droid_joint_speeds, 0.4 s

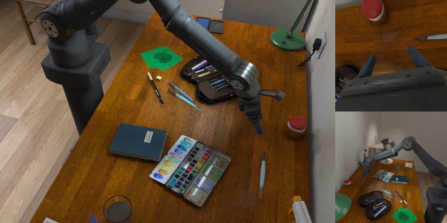R joints -79 61 57 18 41 -31, 130 767 83, -12 40 -91, 98 16 -6, 92. Camera 884 644 903, -64 -17 -75, -27 96 1

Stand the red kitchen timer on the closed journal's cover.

[-0.15, 0.37, -0.71, -0.19, 0.12, 0.27, 0.17]
